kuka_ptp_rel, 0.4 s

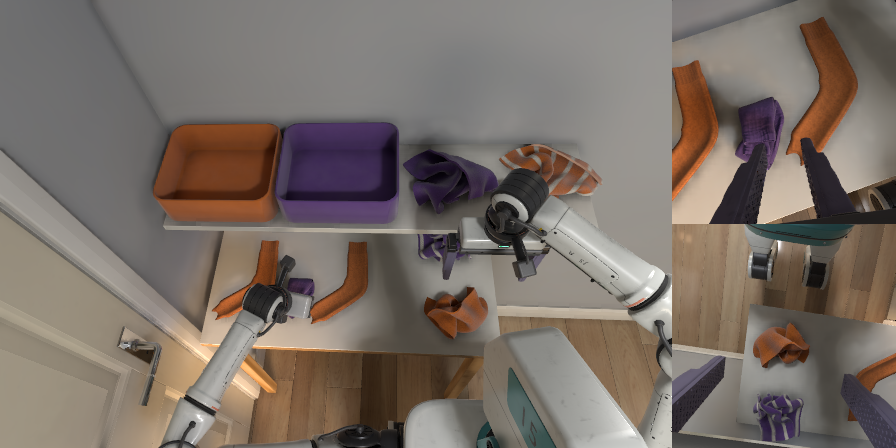R joints 155 -2 -121 61 -20 102 -128, 373 13 1115, 0 0 -100, 0 100 0, 128. L joints 30 111 -19 123 -73 67 13, 396 407 885, 39 -8 -92, -20 -98 0, 38. Torso joints 190. Base. Camera -3 202 1923, 51 11 -86, 6 -99 -8

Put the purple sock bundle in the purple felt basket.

L: PTP_REL {A1 -6.12, A2 -8.57, A3 1.51, A4 -8.90, A5 -3.28, A6 1.65, A7 -13.96}
L: GRIP(82.7)
